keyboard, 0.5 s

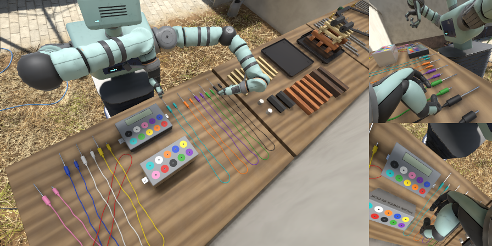R -13 549 390, 45 40 -80, 5 88 47, 10, tips 14 23 90, 14 56 92, 5 37 63. L 298 718 589, -33 81 49, 83 0 56, 10, tips 15 -23 91, 14 -56 91, 5 -36 62. Base. Camera 1584, 12 88 46, 99 -14 0

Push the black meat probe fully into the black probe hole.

L> d19 f19 s4
